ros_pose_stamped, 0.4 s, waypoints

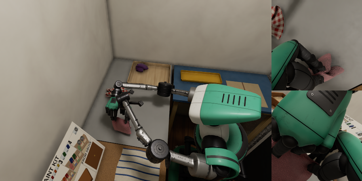R 678 -12 921, 0 47 -88, 0 88 47, 3, tips 18 32 125, 25 52 126, 6 48 126, -10 43 56, -22 42 51. L 593 -13 922, -1 47 -88, -1 88 47, 3, tips 11 -30 125, 24 -47 125, 7 -48 124, -10 -43 56, -22 -42 51. Base. Camera 415 575 1861, 14 -67 -73, -98 -20 0
right_pose: {position: {x: 0.6785, y: -0.0115, z: 0.9206}, orientation: {x: 0.000, y: -0.970, z: -0.241, w: 0.002}}
right_gripper: {position: 0.0034}
right_thumb: {thumb_x: 0.0182, thumb_y: 0.0318, thumb_z: 0.1246}
right_index: {index_x: 0.0253, index_y: 0.0520, index_z: 0.1261}
right_middle: {middle_x: 0.0064, middle_y: 0.0485, middle_z: 0.1259}
right_ring: {ring_x: -0.0097, ring_y: 0.0430, ring_z: 0.0559}
right_little: {little_x: -0.0218, little_y: 0.0417, little_z: 0.0511}
left_pose: {position: {x: 0.5929, y: -0.0131, z: 0.9224}, orientation: {x: 0.007, y: -0.971, z: -0.240, w: 0.001}}
left_gripper: {position: 0.0027}
left_thumb: {thumb_x: 0.0111, thumb_y: -0.0298, thumb_z: 0.1249}
left_index: {index_x: 0.0243, index_y: -0.0466, index_z: 0.1245}
left_middle: {middle_x: 0.0068, middle_y: -0.0484, middle_z: 0.1240}
left_ring: {ring_x: -0.0101, ring_y: -0.0428, ring_z: 0.0561}
left_little: {little_x: -0.0219, little_y: -0.0418, little_z: 0.0511}
base: {forward: 0.0000, left: 0.0000, turn_left: 0.000}

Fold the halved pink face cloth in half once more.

right_pose: {position: {x: 0.6781, y: -0.0443, z: 0.9101}, orientation: {x: 0.001, y: -0.970, z: -0.241, w: 0.000}}
right_gripper: {position: 0.0004}
right_thumb: {thumb_x: 0.0193, thumb_y: 0.0690, thumb_z: 0.1075}
right_index: {index_x: 0.0189, index_y: 0.0340, index_z: 0.1179}
right_middle: {middle_x: 0.0039, middle_y: 0.0309, middle_z: 0.1147}
right_ring: {ring_x: -0.0102, ring_y: 0.0426, ring_z: 0.0559}
right_little: {little_x: -0.0215, little_y: 0.0417, little_z: 0.0512}
left_pose: {position: {x: 0.5929, y: -0.0449, z: 0.9120}, orientation: {x: 0.009, y: -0.970, z: -0.242, w: -0.001}}
left_gripper: {position: 0.0000}
left_thumb: {thumb_x: 0.0188, thumb_y: -0.0690, thumb_z: 0.1080}
left_index: {index_x: 0.0178, index_y: -0.0319, index_z: 0.1173}
left_middle: {middle_x: 0.0051, middle_y: -0.0354, middle_z: 0.1159}
left_ring: {ring_x: -0.0097, ring_y: -0.0416, ring_z: 0.0565}
left_little: {little_x: -0.0213, little_y: -0.0410, little_z: 0.0517}
base: {forward: -0.0002, left: 0.0002, turn_left: 0.000}
